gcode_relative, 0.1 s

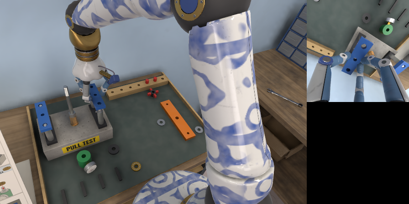R 521 127 964, 0 0 -100, 0 100 0, 23, tips 0 -28 147, 9 12 142, -9 12 142. Base. Camera 42 229 1453, 56 -40 -73, -47 -88 11

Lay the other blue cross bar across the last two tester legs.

G91 G1 X0.1 Y0.0 Z-1.6 A-0.5 B0.0 C0.0 S8.1
